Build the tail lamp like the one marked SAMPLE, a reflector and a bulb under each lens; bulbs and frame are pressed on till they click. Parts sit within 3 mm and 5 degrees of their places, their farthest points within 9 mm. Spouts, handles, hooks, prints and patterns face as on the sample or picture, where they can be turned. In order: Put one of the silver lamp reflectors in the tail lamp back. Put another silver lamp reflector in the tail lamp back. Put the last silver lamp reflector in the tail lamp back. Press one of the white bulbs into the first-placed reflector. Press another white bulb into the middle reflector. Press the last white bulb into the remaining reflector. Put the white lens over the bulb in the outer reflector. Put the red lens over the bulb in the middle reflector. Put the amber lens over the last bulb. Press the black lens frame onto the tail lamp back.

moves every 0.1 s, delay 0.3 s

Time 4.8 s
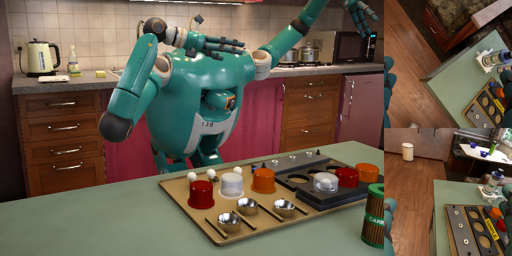C516 R526519522593529522530474408126t500425646i512574647m488574647e444568487 L662497585547577457474466410126t500575645i512426647m488426647e621499666

R502515476500501505500t500512500i500488500m500488500
R502521467501501507500t500511499i500489499m500489499
R502525461501501509500t500508499i500490499m500490499
R502526457500501509500t500506500i500489500m500489500e497507505
R502527455500501510500t500506500i500488500m500488500e498505503
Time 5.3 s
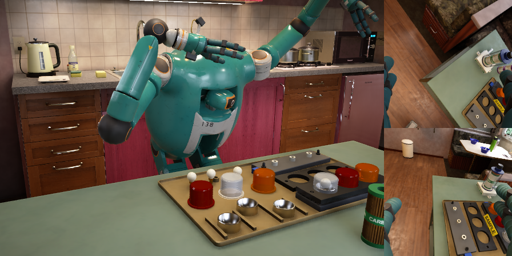C516 R526522517592532522531475408113t500434646i512564647m488564647e443570489 L662497585547577457474466410126t500575645i512426647m488426647e621499666

R503528456501502510500t500506500i500487500m500487500e498501501
R503528456500502510500t500507500i500488500m500488500e498498499
R503527456500502510500t500508500i500495500m500495500e501495497
R503526456500502510500t500508500i500495500m500495500
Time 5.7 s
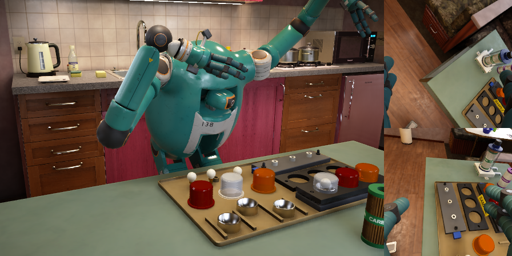C516 R527534498587544522533481408092t500443646i512552647m488552647e441574491 L662497585547577457474466410126t500575645i512426647m488426647e621499666

R503527456500501509500t500509500i500496500m500496500
R502527455500501509500t500509500
R502527455500502510500t500502500i500496500m500496500
R503527456500502510500t500514498i500486498m500486498
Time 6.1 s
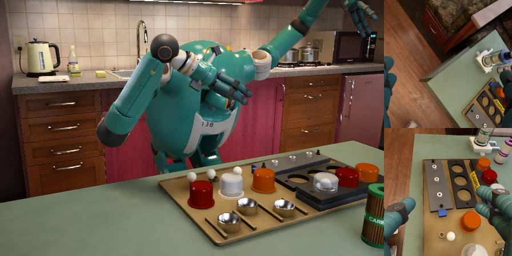C516 R528547479580557521534487407074t500451646i512542647m488542647e441572490 L662497585547577457474466410126t500575645i512426647m488426647e621499666

R503528456500502510500t500504500i500497500m500497500
R503528456500502510500t500517498i500490499m500490499
R503528456500502510500t500496501i500507501m500507501
R503530457500501509500
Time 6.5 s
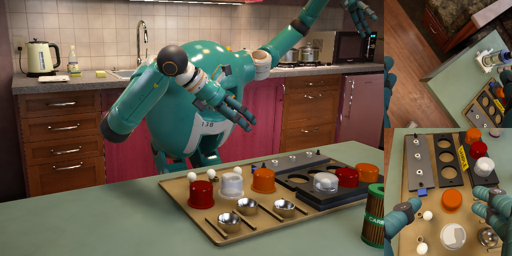C516 R529561457570568521534493406053t500463645i512533646m488533646e447566486 L662497585547577457474466410126t500575645i512426647m488426647e621499666

R503532461500501508500
R503537474499501506500
R502539487499501503500i500501500m500501500
R500532495
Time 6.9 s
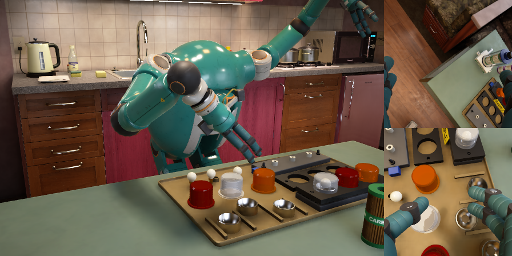C516 R529572440561576520533499406053t500465645i512535647m488535647e455561483 L662497585547577457474466410126t500575645i512426647m488426647e621499666

R500520499
R500509500
hold
hold
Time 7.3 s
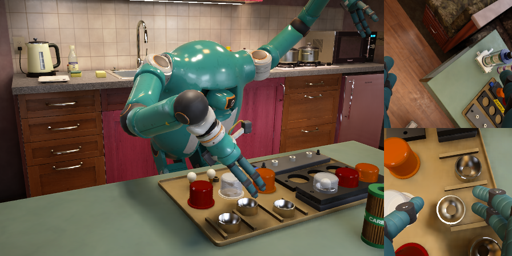C516 R530588433557580520533501406060t500461646i512538647m488538647e460563483 L662497585547577457474466410126t500575645i512426647m488426647e621499666

hold
hold
R498502498
R496505497
R497513497
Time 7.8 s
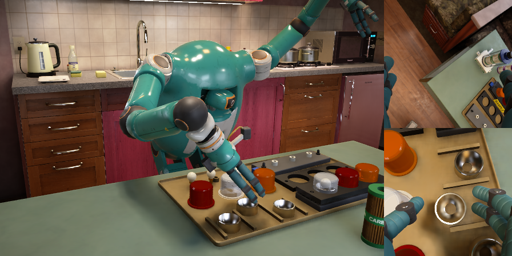C516 R530590433557580520533500405060t500461646i512538647m488538647e460564483 L662497585547577457474466410126t500575645i512426647m488426647e621499666

R499519499t500503500i500497500m500497500
R500518500501501501500t500504500
R500512500i500497500m500497500
R500506500500500500500t500505500i500495500m500495500
